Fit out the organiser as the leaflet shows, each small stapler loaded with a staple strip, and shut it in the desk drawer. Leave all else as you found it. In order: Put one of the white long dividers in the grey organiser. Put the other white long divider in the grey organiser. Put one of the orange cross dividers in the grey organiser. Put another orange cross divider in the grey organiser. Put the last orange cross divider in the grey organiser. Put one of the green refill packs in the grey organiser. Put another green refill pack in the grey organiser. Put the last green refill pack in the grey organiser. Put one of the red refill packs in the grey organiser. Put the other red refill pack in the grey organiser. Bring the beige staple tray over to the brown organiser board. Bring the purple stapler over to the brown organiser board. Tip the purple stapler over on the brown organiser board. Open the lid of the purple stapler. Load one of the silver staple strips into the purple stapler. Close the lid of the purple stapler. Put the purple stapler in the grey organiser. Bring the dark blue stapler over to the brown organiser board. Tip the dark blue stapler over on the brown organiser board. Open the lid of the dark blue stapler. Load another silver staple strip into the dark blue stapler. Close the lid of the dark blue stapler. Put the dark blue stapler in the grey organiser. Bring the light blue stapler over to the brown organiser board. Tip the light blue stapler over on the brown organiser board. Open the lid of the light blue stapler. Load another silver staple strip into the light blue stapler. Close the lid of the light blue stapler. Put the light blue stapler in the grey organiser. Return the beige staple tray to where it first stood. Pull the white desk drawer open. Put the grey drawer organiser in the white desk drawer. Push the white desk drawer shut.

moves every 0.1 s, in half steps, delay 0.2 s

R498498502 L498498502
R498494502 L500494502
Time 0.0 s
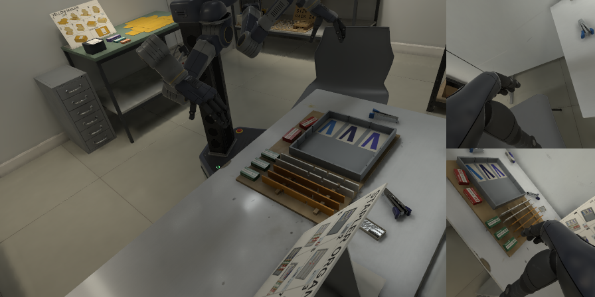C537 R471612438500600500593500462096t515488623i521606624m504606625r487607622l472604602e439614498 L586613560500600500407500538096t515512623i521394624m504394625r487393622l472396602e509615584

R500480504e500482500 L500482502e500482500
R500464504e500466500 L500464504e500466500
R498452502e502456498 L498452504e500456498
R498450502e502456496 L498452504e502456498
R500454502e500458498 L498456502e502460498
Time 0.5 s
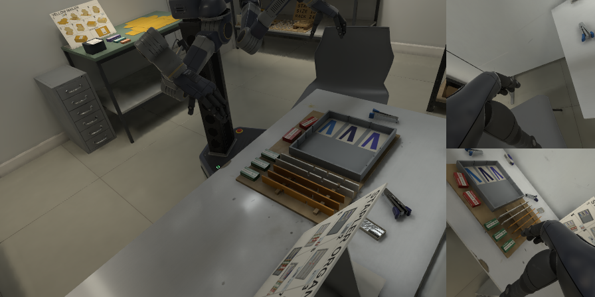C537 R470605438500600500593500462096t515488623i521606624m504606625r487607622l472604602e439607498 L586606560500600500407500538096t515512623i521394624m504394625r487393622l472396602e509608584

R500462502e500464500 L500462502e500464500
R500464504e500466500 L500464502e498464502
R500464504e500466502 L498466502e498464502
R498472504e500470504 L498472502e496470504
R498486502 Le496484504
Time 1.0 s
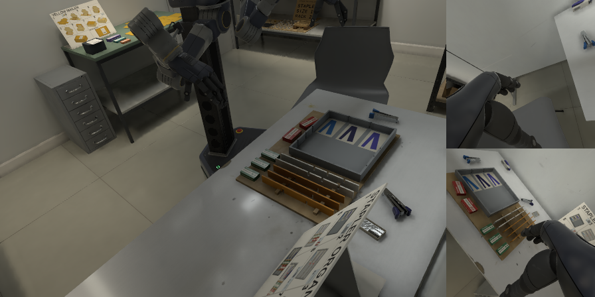C537 R471594438500600500593500462096t515488623i521606624m504606625r487607622l472604602e439596497 L586595560500600500407500538096t515512623i521394624m504394625r487393622l472396602e509597584

hold
hold
hold
hold
hold
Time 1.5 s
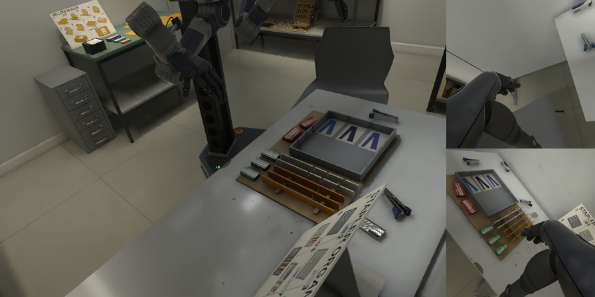C537 R471593438500600500593500462096t515488623i521606624m504606625r487607622l472604602e439594498 L586594559500600500407500538096t515512623i521394624m504394625r487393622l472396602e509595584

Rr500499500
Ri501500500m501500500r500480501l501492504
Ri502500500m502500500r501448487l503463506
Ri502500500r502439457l507440486
Rr502461448l506449460
Rr502489463l506477456
Rr501499489l501497473
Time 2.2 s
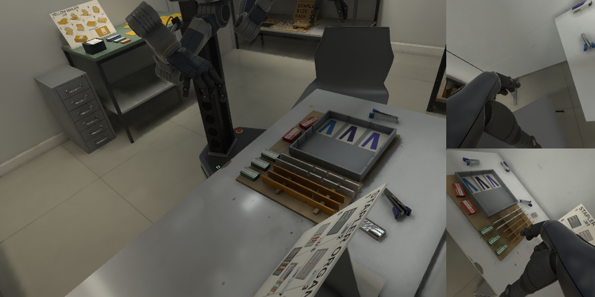C537 R471593438500600500593500462096t515488623i523605624m506606625r489543592l475549598e439594498 L586594560500600500407500538096t515512623i521394624m504394625r487393622l472396602e509595584

Rr500500498l500501490
Rr500500498l500501497
Rr500501497l500500498 Li499500500m500507500r500502500
Rr500500498 Li497500500m500533494r500520501l501508504
Rr500500499 Li495500500m501555473r501552487l503537506
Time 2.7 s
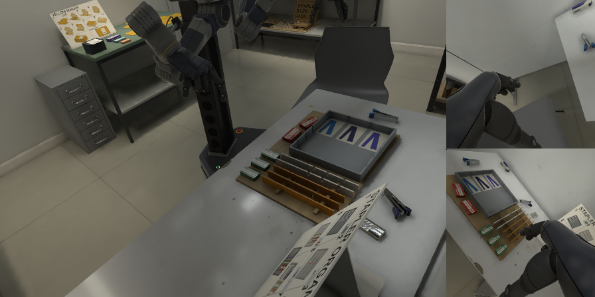C537 R471593438500600500593500462096t515488623i523606624m506606625r490540568l479539560e439594498 L586594560500600500407500538096t515512623i521394624m504394625r487393622l472396602e509595584

Lm502549457r502561457l507560486
Li497500500m502525462r502539448l506551460
Lr501511463l507523456
Lm500502493r501501489l501504476
Lm500500495r500500498l500500492
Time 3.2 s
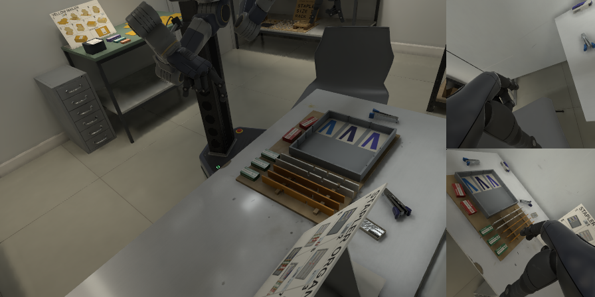C537 R471593438500600500593500462096t515488623i523606624m506606625r490540566l479539559e439594498 L586594560500600500407500538072t515512623i515395624m506456581r490460574l480461578e509595584

Lr500500498
Lr500499497l500500498 B501496497
Lr500500498l500500498 B503488493
Lr500500499l500500498 B505480488
B507472484
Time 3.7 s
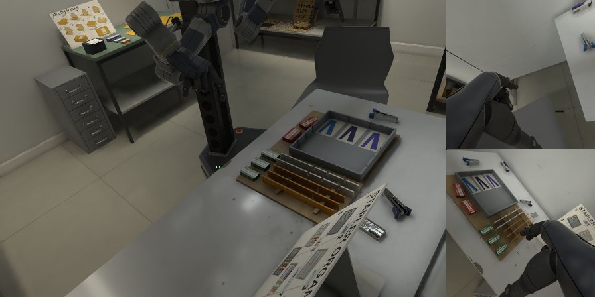C537 R469592437500600500592500462096t515488623i523606624m506606625r490540566l479539559e438594496 L586594558500600500408500538072t515512623i515395624m506456574r490460567l479462562e508595581

B509465479
Ll500499499 B511458475
B512453472
B512449470
L498498504 B513446468
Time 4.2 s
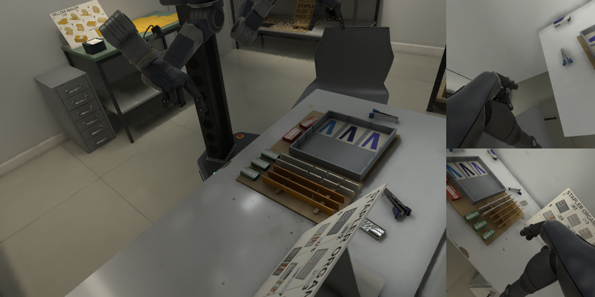C537 R453593419500600500589500455096t515488623i523606624m506606625r490540566l479539559e424594479 L578594530500600500411500546072t515512623i515395624m506456574r490460566l479461560e502595558

B513443466
B513442465
B513443466
B513444467
B513447469
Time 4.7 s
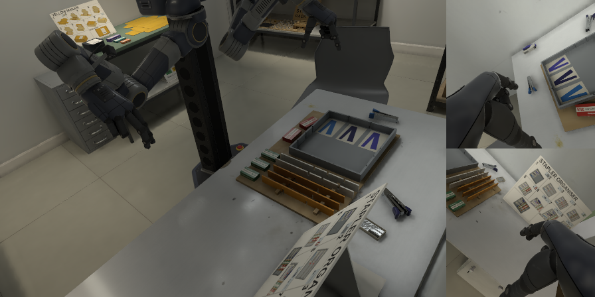C537 R422593392500600500582500443096t515488623i523606624m506606625r490540566l479539559e401594456 L560594487500600500418500557072t515512623i515395624m506456574r490460566l478461560e488595524

B512451471
B511457474
B509462477
B508469481
B506477486
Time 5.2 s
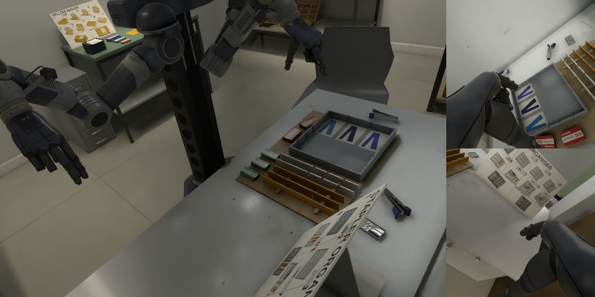C537 R392593372500600501576500435096t515488623i523606624m506606625r490540566l479539559e380594439 L541594451500600500424500566072t515512623i515395624m506456574r490460566l478461560e474595497

B504485491
B502492496
hold
hold
hold
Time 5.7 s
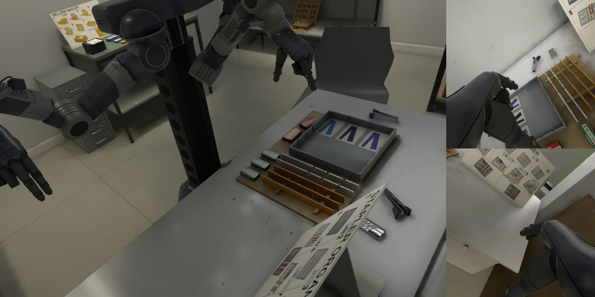C537 R381593367500600500573500432096t515488623i523606624m506606625r490540566l479539559e373594434 L533594439500600500427500568072t515512623i515395624m506456574r490460566l478461560e469595490

hold
R540512512500488500500t500502501i500497501m500498500 L508518536500512500500t500498500i500505501
R584522523500476500500t500510501i500487501m500490500 L521534572500524500500t500490501i500514501
R602522529500474500500t500511501i500486501m500488500 L529540584500530500500t500487501i500516501
R600520531500474500500t500513501i501489500m500488500 L529540584500530500500t500485501i500513500
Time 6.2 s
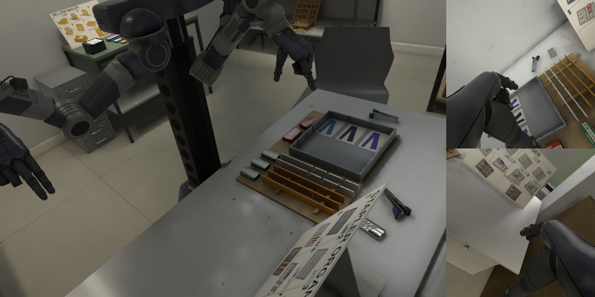C537 R388595368500600500577500436096t515489624i523603625m506605625r490540566l479539559e376599434 L534597445500600500431500573068t515510623i515399625m506456574r490460566l478461560e470599491

R598524529500472500500t500512500i501490500m500488500e528534494 L525540584500528500500t500487500i500513500e504508502
R596526527500472498500t500512500i500489500m500488500e516524500 L523540582500528500500t500487500i500513500e490478494
R594524527500474498500t500511500i500489500m500488500e512518502 L523540582500530500500t500487500i500505500e494456482
R596524527500474498500t500511500i500488500m501488500e518516496 L525540584502530500500i500505500e508442472
R598524527500472498500t500510500i500488500m501488500e512510494 L525540584502530500500t500494499i501509499m500500499r500500499l500500499e528436464
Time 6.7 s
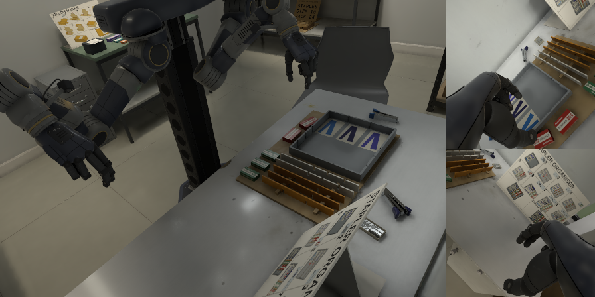C537 R415602376500600500591500458058t515510625i524582626m506584625r490540566l479539559e382607433 L542608467500600499454501589034t515488624i515423625m506456574r490460566l478461560e470598490

R598524527500472500500t500509500i500487500m500488500e516508490 L525540582500530500500t500501500i500503500m500501500r500500499l501500500e549436457
R596524527500474500500t500510500i500488500m500488500e516504486 L525540582500530500500t500494499i500507499e571436457
R596524527500474498500t500510500i500493500m500494500e514498484 L527540582502530500500t500499500i499497500m500500501r500500501e594440461
R596524527500474498500t500510500m500494500e524502478 L525540582502530500500e610450471
R598522527500474498500t500508498i499495498m500495498r500500499e538508474 L523536576500528500500i500496501e612460483
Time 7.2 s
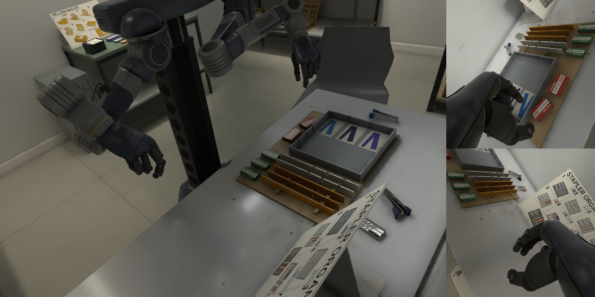C537 R443609383499600500599501484023t515525625i524562626m507565626r490540566l479539559e386609429 L549620490500600499481500598021t515479624i515430625m506457574r490460566l479461559e487580479

R596524527500474498500t500502500i500499500m500497500e544508471 L515522548500518498500e570478493
R596524527500474500500t500501500
R594524527500474500500
R594524527500472498500 L498498502
R596524527500472498500
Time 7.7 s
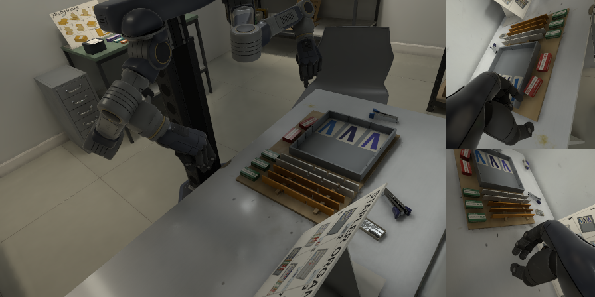C537 R470616390499600501600501509012t515533624i524560626m507560625r490540566l479539559e399610421 L552626502500600499497501600024t515480624i515425626m506457575r490460566l479461560e503575477

R598524529498474500500e558494469
R598524529498474498500e562490471
R596524527500474498500e568490473
R596522527500474498500e574488475
R596522527498474498500e584492483
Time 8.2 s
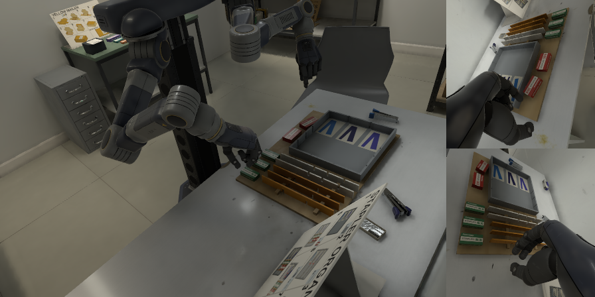C537 R498623397500600501594500535012t515534624i524560626m507560626r490540566l479539559e416608413 L552626502500600500497500600024t515480624i515425626m506457575r490460566l479461560e503575477

R596524527498474500500e590492489
R598524527500474498500e590486491
R596522527500472498500e590478495
R596522527500474498500e594474501
R596524527498474498500e598470507
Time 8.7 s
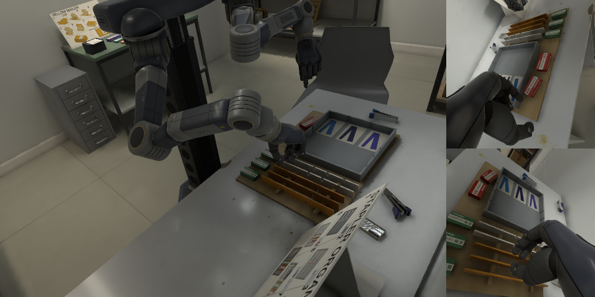C537 R525630404500600501581500558012t515534624i524560626m507560626r490540566l479539559e441604409 L552626502500600500497500600024t515480624i515425626m506457575r490460566l479461560e503575477

R590522527498476498500
R554512517498486498500
R516502508
R498498502500500500500
R496496500500500500500
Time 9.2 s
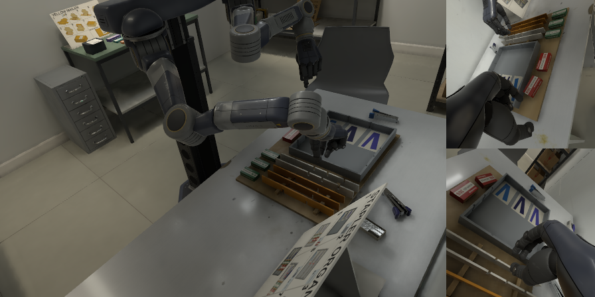C537 R546636409500600500568500573011t515534624i524560626m507560626r490540566l479539559e459598412 L553626502500600500497500600024t515480624i515425626m506457575r490460566l479461560e503575477

hold
hold
R498500502
L500500504
R496498504
R498498504
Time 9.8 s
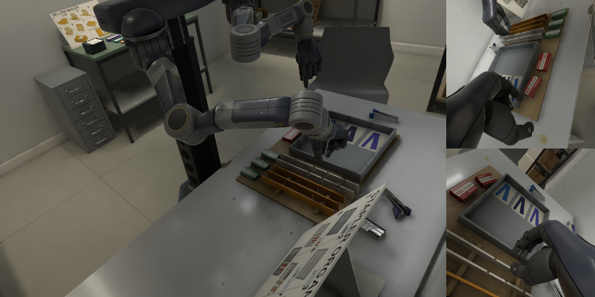C537 R546636409500600500568500573012t515534624i524560626m507560626r490540566l479539559e459598412 L553626502500600500497500600024t515480624i515425626m506457575r490460566l479461560e503575477

hold
hold
hold
R498532504
R496560504500502500500
R496544504
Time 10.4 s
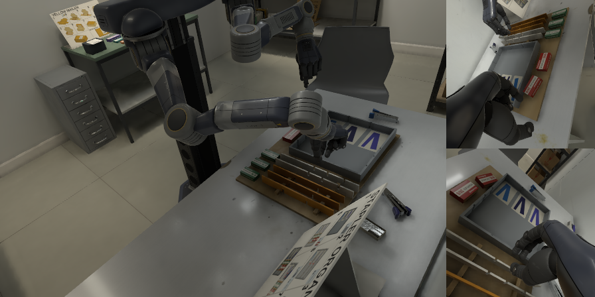C537 R545636409500600500568500573011t515534624i524560626m507560626r490540566l479539559e459600412 L553626503500600500497500600024t515480624i515425626m506457575r490460566l479461560e503575477

R498512502
hold
hold
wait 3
R500496502
hold
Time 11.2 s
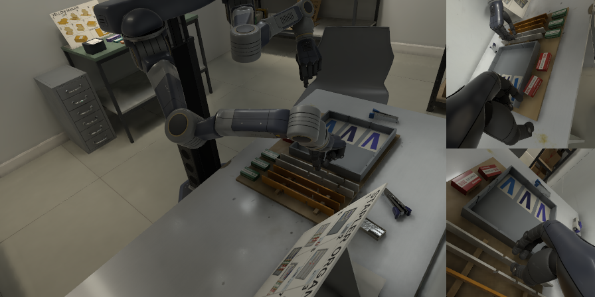C537 R545644410500600500569500572012t515534624i524560626m507560626r490540566l479539559e458603414 L553626502500600500497500600024t515480624i515425626m506457575r490460566l479461560e503575477

hold
hold
R498516502
R498532500
R498530500500500498500
R498520502
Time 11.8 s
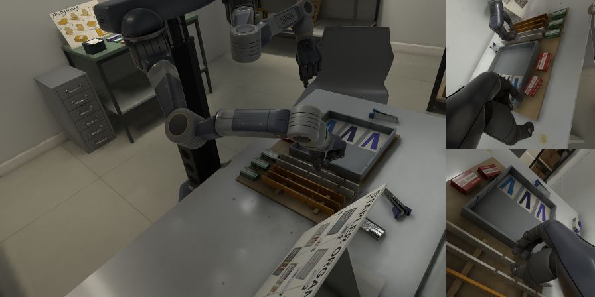C537 R545647410500600500569500572012t515534624i524560626m507560626r490540566l479539559e458604414 L553626503500600500497500600024t515480624i515425626m506457575r490460566l479461560e503575477

hold
R500502502
Rt500504500i500494500m500495500
Rt500505500m500494500
R498498502t500505500i500493499m500494499
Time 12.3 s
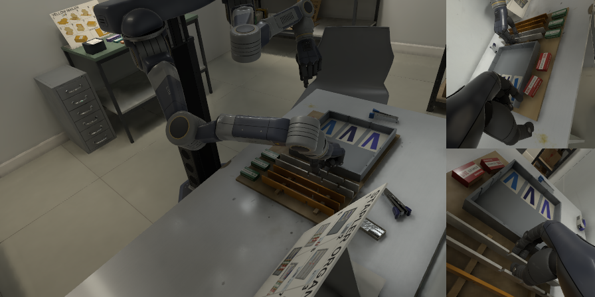C537 R545651410501600500569499572011t515534624i524560626m507560626r490540566l479539559e458605415 L553626503500600500497500600024t515480624i515425626m506457575r490460566l479461560e503575477

Rt500504500i500494499m500494499
Rt500502499i499497499m500498499
Rt500507497i498496498m499498498r500500499l500500499
Rt501512496i498495498m499496498r500500497l500500497
Rt501512496m499496498
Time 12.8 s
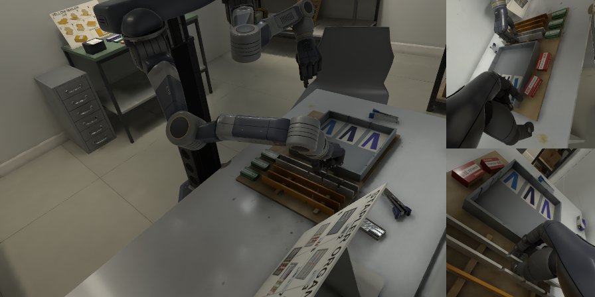C537 R545651410501600500569499572002t515537625i524553626m507554625r490540566l479539559e458606415 L553626503500600500497500600024t515480624i515425626m506457575r490460566l479461560e503575477

R498496502i499494498m500495498r500500497l501501497
R498486502r500500497
R500472502r500500497l501501498
R502452504498502500500r500500497l500500498e502476488
R506440508500508500500
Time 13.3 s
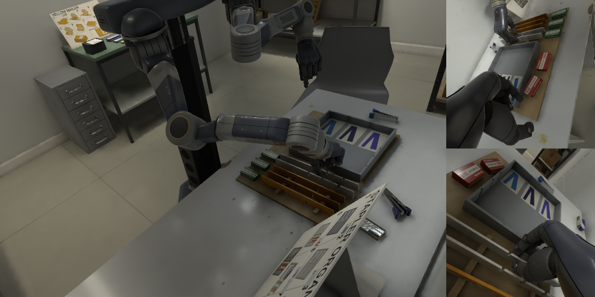C537 R545649410501600500569499572000t515539624i524554626m507554625r490540561l479540555e458605415 L553626502500600500497500600024t515480624i515425626m506457575r490460566l479461560e503575477

R512456514500520500500r500501497l500500498
R518480518500532500500
R522494520500536500500
R522498522500538500500r499501499l500501499
R522498524500538500500
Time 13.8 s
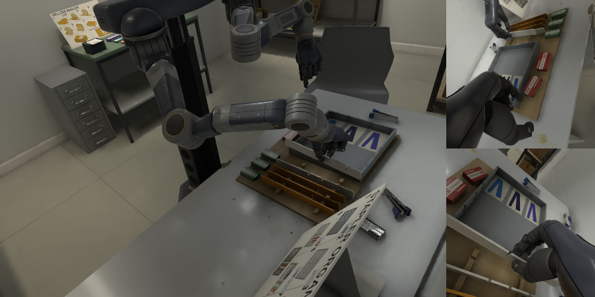C537 R548639412500600500581500558000t515539624i524553626m507554625r491541557l479540552e456603413 L553626503500600500497500600024t515480624i515425626m506457575r490460566l479461560e503575477

R524498522498538500500
R524498522498538500500r500502499l500501499e502502502
R524498524500538500500e504500502
R522498522500538498500
R522498522500538498500
